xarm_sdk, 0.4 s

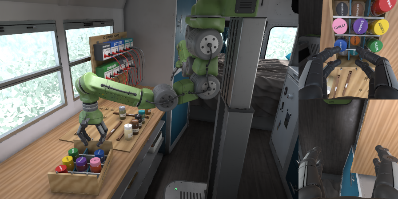R 150 -595 169, 0 0 -100, 100 2 0, 126, tips 18 -74 147, 18 74 147, -18 74 147, -18 -74 147. L 512 321 138, 1 1 -100, 100 6 1, 36, tips 19 25 147, 18 -26 147, -18 -26 147, -18 26 147. Base. Camera 169 1059 634, 13 -92 -37, -99 -14 0
right.set_servo_cartesian([150.2, -594.5, 169.4, -179.9, -0.2, 91.3])
right.set_gripper_position(850)
right.move_thumb(18.4, -73.9, 146.7)
right.move_index(18.4, 73.7, 146.7)
right.move_middle(-18.4, 73.7, 146.7)
right.move_ring(-18.4, -73.7, 146.7)
left.set_servo_cartesian([511.9, 320.7, 137.6, 179.5, -0.3, 93.6])
left.set_gripper_position(240)
left.move_thumb(18.7, 25.3, 146.7)
left.move_index(18.4, -26.2, 146.9)
left.move_middle(-18.4, -25.8, 146.7)
left.move_ring(-18.4, 26.0, 146.6)
base.move(0.0, 0.0, 0.0)

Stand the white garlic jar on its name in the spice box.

right.set_servo_cartesian([150.3, -594.4, 169.5, -179.9, -0.2, 91.3])
right.move_ring(-18.4, -73.6, 146.7)
left.set_servo_cartesian([478.7, 230.5, 141.5, 179.9, 0.0, 93.5])
left.set_gripper_position(237)
left.move_index(18.4, -25.8, 146.8)
left.move_middle(-18.4, -25.6, 146.8)
left.move_ring(-18.4, 26.4, 146.7)
